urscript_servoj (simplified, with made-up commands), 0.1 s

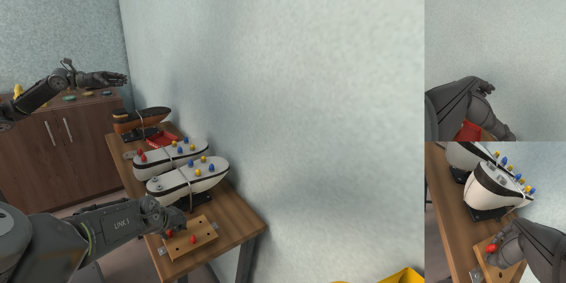R joints 94 83 -135 114 41 -19 41, 413 -346 31, 0 0 -100, 93 38 0, 10, tips 13 23 104, 13 55 105, 5 37 61, -8 33 55, -18 33 49. L joints -4 38 4 134 38 -38 96, 497 201 301, 51 -85 -9, -86 -52 2, 81, tips 13 10 103, 18 -89 104, 3 -89 105, -11 -90 102, -24 -88 86. Torso joints 749. Base. Camera 238 -736 592, 53 66 -53, 79 -61 3
right: servoj([1.6331, 1.4422, -2.3516, 1.9935, 0.7185, -0.3331, 0.7150])
right: rq_move(223)
right: set_thumb([0.013, 0.023, 0.104])
right: set_index([0.013, 0.055, 0.105])
right: set_middle([0.005, 0.037, 0.061])
right: set_ring([-0.008, 0.033, 0.055])
right: set_little([-0.018, 0.033, 0.049])
left: servoj([-0.0622, 0.6715, 0.0768, 2.3464, 0.6643, -0.6587, 1.6754])
left: rq_move(0)
left: set_thumb([0.013, 0.010, 0.103])
left: set_index([0.018, -0.089, 0.104])
left: set_middle([0.003, -0.089, 0.105])
left: set_ring([-0.011, -0.090, 0.102])
left: set_little([-0.024, -0.088, 0.086])
set_torso([0.749])
set_base([0.000, 0.000, 0.0000])

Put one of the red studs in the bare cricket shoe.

right: servoj([1.5818, 1.4391, -2.3040, 1.9815, 0.7445, -0.3235, 0.6770])
right: rq_move(233)
right: set_thumb([0.013, 0.025, 0.104])
right: set_index([0.013, 0.052, 0.106])
right: set_middle([0.005, 0.037, 0.062])
right: set_ring([-0.008, 0.034, 0.056])
right: set_little([-0.018, 0.032, 0.050])
set_base([0.000, 0.000, -0.0001])
